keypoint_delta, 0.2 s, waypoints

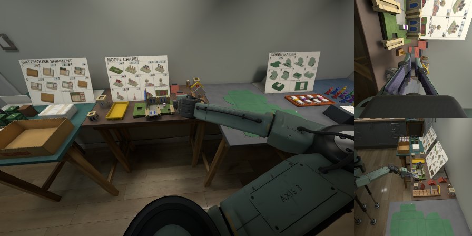R 10 389 562, -15 48 87, -6 -88 47, 6. Base. Head -5 43. Camera 1346, 0 68 73, 100 0 0

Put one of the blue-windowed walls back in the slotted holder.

R542458532509551454509569458 B500500500
